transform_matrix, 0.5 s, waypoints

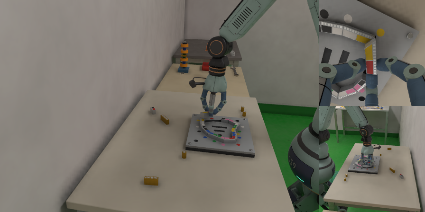R 321 -173 60, 4 1 -100, -36 -93 -3, 12, tips 0 -16 145, 13 7 146, -10 5 145. Base. Camera 574 731 484, -5 -91 -40, -100 5 0
matrix: 0.934 -0.355 0.045 0.321 -0.356 -0.934 0.012 -0.173 0.037 -0.027 -0.999 0.060; gripper: 0.012; thumb: 0.000 -0.016 0.145; index: 0.013 0.007 0.146; middle: -0.010 0.005 0.145
base: 0.000 0.000 0.000

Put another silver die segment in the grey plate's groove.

matrix: 0.932 -0.360 0.048 0.321 -0.361 -0.933 0.009 -0.174 0.041 -0.026 -0.999 0.058; gripper: 0.000; thumb: 0.001 -0.006 0.140; index: 0.003 -0.003 0.139; middle: -0.005 0.001 0.142
